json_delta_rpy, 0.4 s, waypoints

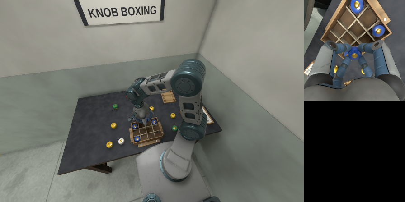R 359 82 109, -14 -13 -98, 99 -7 -13, 34, tips 0 -25 158, 26 0 157, 0 28 158, -27 0 158. Base. Camera 13 140 741, 61 -19 -77, -30 -95 0

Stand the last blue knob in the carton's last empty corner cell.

{"arm": {"position": {"x": -76.7, "y": -52.9, "z": -9.5}, "rotation": {"roll": -3.8, "pitch": 4.1, "yaw": -0.1}, "grip": 0.13, "thumb": {"thumb_x": 0.0, "thumb_y": 13.4, "thumb_z": -6.2}, "index": {"index_x": -17.0, "index_y": 0.0, "index_z": -7.1}, "middle": {"middle_x": 0.0, "middle_y": -20.0, "middle_z": -9.0}, "ring": {"ring_x": 19.0, "ring_y": 0.0, "ring_z": -8.0}}, "base": {"forward": 0.2, "left": 0.0, "turn_left": 0.0}}
